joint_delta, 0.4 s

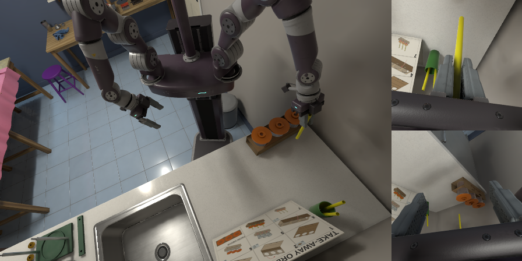R joints 11 12 9 140 -130 -42 30, 289 -117 346, -5 53 -85, -100 -9 1, 94. L joints 54 18 12 121 19 12 -40, 303 498 326, 24 21 -95, -53 85 6, 15. Torso joints 972. Base. Camera 723 231 998, -48 -22 -85, -12 98 -18

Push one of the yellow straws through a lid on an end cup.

R500487516490495496506500 L700336642583828511041498 T499 B500500500
